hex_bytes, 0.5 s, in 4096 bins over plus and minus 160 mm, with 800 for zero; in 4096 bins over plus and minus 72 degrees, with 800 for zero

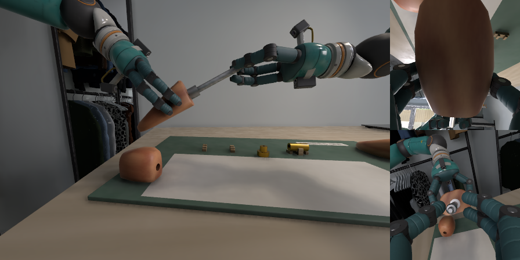R 89 -68 311, -99 5 14, 15 22 96, 21, tips 0 -21 145, 12 17 146, -12 18 147. L -44 -1 311, 72 70 -2, 3 0 100, 75, tips 0 47 145, 12 -46 146, -12 -43 146. Base. Head 0 10. Camera 143, 0 18 98, 100 0 0

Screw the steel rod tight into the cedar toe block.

803818806B1D80A22AD5380080C801800800800800800800800800800800800800867800800800800800800800800800800800800800800
